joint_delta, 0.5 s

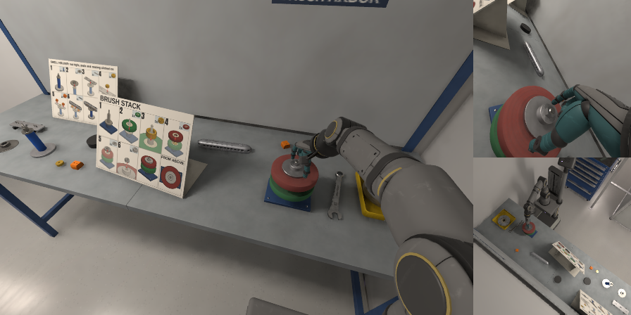R joints 1 6 11 102 18 38 -31, 508 119 173, 0 0 -100, 87 48 0, 48, tips 13 -2 104, 14 82 105, 5 36 62. Torso joints 527. Base. Head 16 43. Camera 20 181 625, 71 20 -68, 27 -96 0

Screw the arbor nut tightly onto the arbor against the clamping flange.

R492537501454483505514498t500502500i499498500m500500500 B500500500 E499500
